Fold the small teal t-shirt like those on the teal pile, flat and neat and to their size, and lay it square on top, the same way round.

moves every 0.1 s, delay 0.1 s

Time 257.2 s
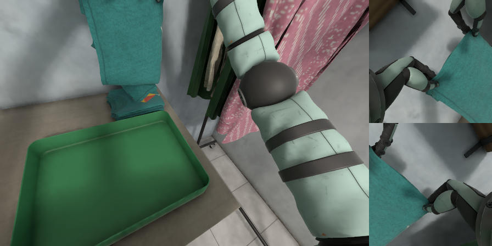C545 R484512380480590538458457580000t511529605i514542605m503543606e543530305 L450512362492590543517544412003t513471605i520456606m504455606e428517263 E479524

hold
hold
hold
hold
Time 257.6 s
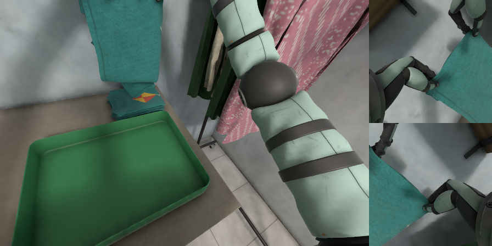C545 R484511380480590538458457580000t511529605i514542605m503543606e543530306 L450512362492590543517544412003t513471605i520456606m504455606e428517263 E479524

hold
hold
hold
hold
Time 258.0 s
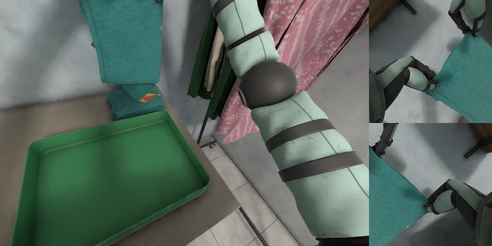C545 R484511380480590538458457580000t511529605i514542605m503543606e543530306 L450512362492590543517544412003t513471605i520456606m504455606e428517263 E479524

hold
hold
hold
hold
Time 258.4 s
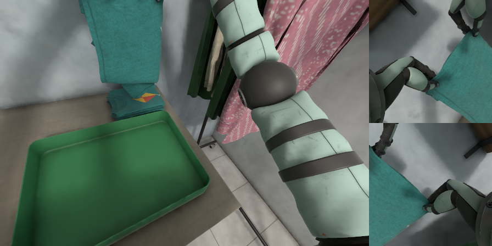C545 R484511380480590538458457580000t511529605i514542605m503543606e543530306 L450512362492590543517544412003t513471605i520456606m504455606e428517263 E479524

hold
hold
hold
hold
